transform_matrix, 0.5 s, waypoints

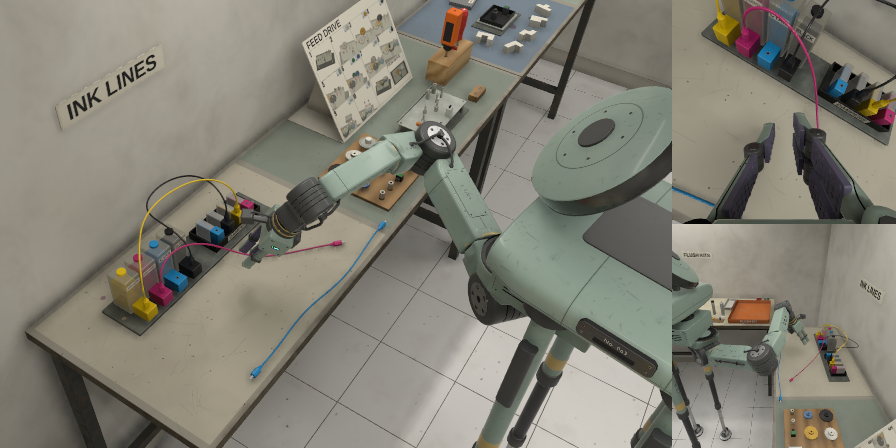R 683 263 108, 49 19 -85, 62 -77 18, 21. Base. Camera -79 922 1192, 45 -56 -70, -74 -67 6
matrix: 0.614 0.617 0.492 0.683 0.614 -0.765 0.193 0.263 0.496 0.183 -0.849 0.108; gripper: 0.021
base: 0.000 0.000 0.000

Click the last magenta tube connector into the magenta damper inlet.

matrix: 0.548 0.836 0.013 0.654 0.835 -0.547 -0.063 0.088 -0.045 0.045 -0.998 0.100
